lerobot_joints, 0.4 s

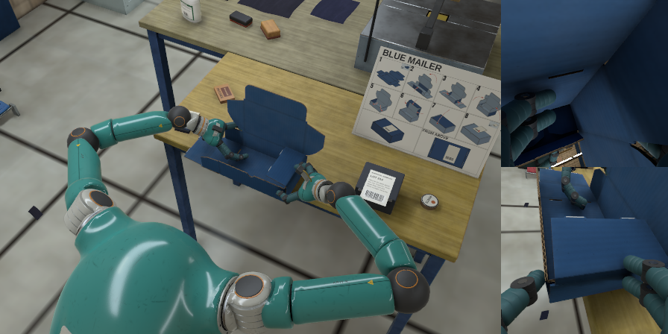R joints 113 91 -80 121 118 -28 44, 532 -106 869, 31 75 -58, 94 -18 28, 78, tips 0 -48 146, 12 47 147, -12 46 147. L joints 80 72 -42 105 -79 38 42, 613 101 837, 40 -77 -49, 90 24 36, 58, tips 0 38 145, 12 -36 146, -12 -37 147. Torso joints 297. Base. Camera -269 -468 1976, 55 34 -77, 52 -86 -1
{"right_j1.pos": 112.6, "right_j2.pos": 90.8, "right_j3.pos": -80.3, "right_j4.pos": 120.6, "right_j5.pos": 118.0, "right_j6.pos": -27.7, "right_j7.pos": 43.9, "right_grip.pos": 61, "right_thumb_x.pos": 0.0, "right_thumb_y.pos": -48.0, "right_thumb_z.pos": 145.8, "right_index_x.pos": 11.5, "right_index_y.pos": 46.8, "right_index_z.pos": 147.2, "right_middle_x.pos": -11.5, "right_middle_y.pos": 46.4, "right_middle_z.pos": 146.6, "left_j1.pos": 79.7, "left_j2.pos": 72.2, "left_j3.pos": -41.7, "left_j4.pos": 104.7, "left_j5.pos": -78.8, "left_j6.pos": 37.7, "left_j7.pos": 41.8, "left_grip.pos": 46, "left_thumb_x.pos": 0.0, "left_thumb_y.pos": 38.1, "left_thumb_z.pos": 145.5, "left_index_x.pos": 11.5, "left_index_y.pos": -36.4, "left_index_z.pos": 146.5, "left_middle_x.pos": -11.5, "left_middle_y.pos": -37.0, "left_middle_z.pos": 146.6, "t1.pos": 297.0, "forward.pos": 0.0, "left.pos": 0.0, "turn_left.pos": 0.0}

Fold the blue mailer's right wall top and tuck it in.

{"right_j1.pos": 119.2, "right_j2.pos": 88.4, "right_j3.pos": -84.8, "right_j4.pos": 118.5, "right_j5.pos": 115.5, "right_j6.pos": -33.3, "right_j7.pos": 48.5, "right_grip.pos": 59, "right_thumb_x.pos": 0.0, "right_thumb_y.pos": -46.0, "right_thumb_z.pos": 144.8, "right_index_x.pos": 11.5, "right_index_y.pos": 45.8, "right_index_z.pos": 146.1, "right_middle_x.pos": -11.5, "right_middle_y.pos": 46.8, "right_middle_z.pos": 146.5, "left_j1.pos": 80.0, "left_j2.pos": 71.9, "left_j3.pos": -42.9, "left_j4.pos": 104.5, "left_j5.pos": -81.1, "left_j6.pos": 37.4, "left_j7.pos": 42.1, "left_grip.pos": 49, "left_thumb_x.pos": 0.0, "left_thumb_y.pos": 37.6, "left_thumb_z.pos": 145.2, "left_index_x.pos": 11.5, "left_index_y.pos": -44.4, "left_index_z.pos": 148.5, "left_middle_x.pos": -11.5, "left_middle_y.pos": -37.4, "left_middle_z.pos": 146.5, "t1.pos": 296.1, "forward.pos": 0.1, "left.pos": -0.1, "turn_left.pos": 0.0}
